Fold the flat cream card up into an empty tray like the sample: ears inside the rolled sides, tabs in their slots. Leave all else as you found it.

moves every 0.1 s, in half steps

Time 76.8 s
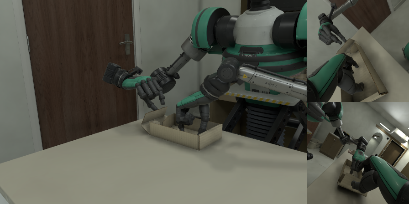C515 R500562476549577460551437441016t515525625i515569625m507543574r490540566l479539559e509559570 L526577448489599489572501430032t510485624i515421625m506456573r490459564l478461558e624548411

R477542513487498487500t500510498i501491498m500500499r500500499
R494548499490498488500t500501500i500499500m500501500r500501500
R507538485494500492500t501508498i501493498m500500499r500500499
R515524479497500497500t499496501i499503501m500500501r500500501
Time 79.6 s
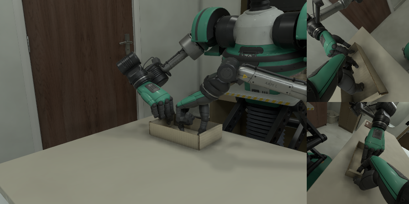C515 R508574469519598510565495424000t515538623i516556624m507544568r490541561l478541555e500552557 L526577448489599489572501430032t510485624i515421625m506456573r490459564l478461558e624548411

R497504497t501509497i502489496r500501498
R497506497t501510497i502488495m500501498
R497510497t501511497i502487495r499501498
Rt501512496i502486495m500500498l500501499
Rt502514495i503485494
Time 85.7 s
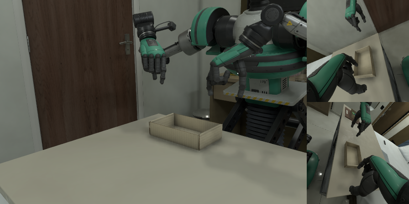C515 R502542491500600500529500404040t515509624i515584625m506543574r490540566l479539559e498537585 L548545440500600500593500463043t515493625i515414625m506456574r490459566l479461559e640533404

done
